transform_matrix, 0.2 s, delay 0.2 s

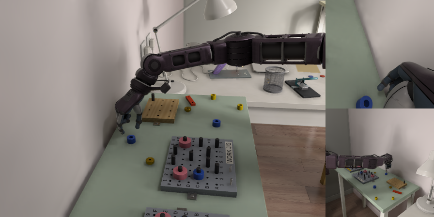R 668 -98 48, 0 0 -100, 71 71 0, 23, tips 12 14 104, 12 64 105, 5 36 62, -8 34 56, -18 33 50. Base. Camera 403 672 538, 18 -87 -47, -98 -19 -3
matrix: -0.706 0.708 -0.004 0.668 0.708 0.706 0.000 -0.098 0.003 -0.002 -1.000 0.048; gripper: 0.023; thumb: 0.012 0.014 0.104; index: 0.012 0.064 0.105; middle: 0.005 0.036 0.062; ring: -0.008 0.034 0.056; little: -0.018 0.033 0.050
base: 0.000 0.000 0.000

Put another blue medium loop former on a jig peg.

matrix: -0.706 0.709 -0.002 0.668 0.709 0.706 -0.002 -0.097 0.001 -0.003 -1.000 0.035; gripper: 0.018; thumb: 0.013 0.020 0.104; index: 0.013 0.060 0.105; ring: -0.008 0.034 0.055
